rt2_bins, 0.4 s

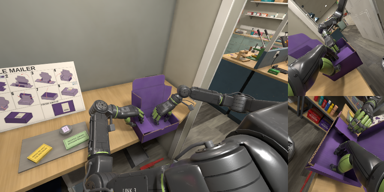R 466 33 878, 6 1 -100, -3 100 1, 39, tips 16 19 124, 21 71 125, 4 74 125, -12 75 121, -28 77 109. L 451 196 933, 2 -44 -90, 0 90 -44, 21, tips 16 -31 123, 21 -66 125, 4 -67 124, -12 -70 122, -28 -72 109. Base. Camera 8 404 1454, 73 -37 -58, -39 -91 10

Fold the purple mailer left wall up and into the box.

0 128 128 128 128 128 128 156 129 127 128 128 128 128 128 128 128 128 128 128 128 128 128 129 125 114 181 129 124 169 128 128 127 128 127 128 128 127 129 128 128 128 128 128 128 128 128 128
